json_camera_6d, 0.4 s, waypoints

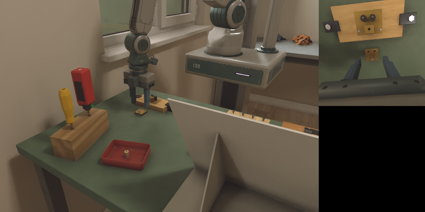R -74 -15 877, 0 89 45, 84 24 -49, 52. Base. Camera 426, -1 -90 -45
{"arm": {"position": [-0.074, -0.015, 0.877], "rotation": [0.548, -0.377, 0.747, 0.837, 0.242, -0.491], "gripper": 0.052}, "base": [0.000, 0.000, 0.000]}

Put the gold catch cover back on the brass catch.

{"arm": {"position": [-0.074, 0.002, 0.886], "rotation": [0.548, -0.377, 0.747, 0.836, 0.242, -0.492], "gripper": 0.052}, "base": [0.000, 0.000, 0.000]}
